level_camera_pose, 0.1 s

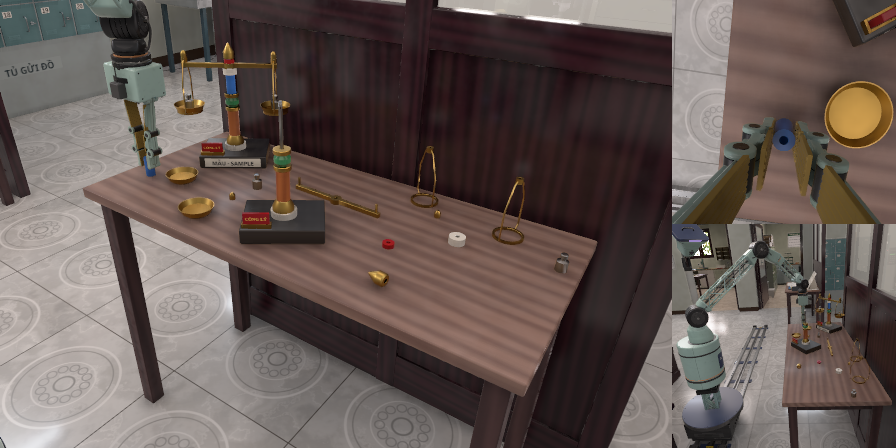R -474 553 1279, 0 100 0, 83 0 -56, 22. Base. Camera 1365, 1 50 86, 100 -2 0
R381638570500600500583500444022 B500500500

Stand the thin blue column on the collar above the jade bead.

R384631568500600500583500444019
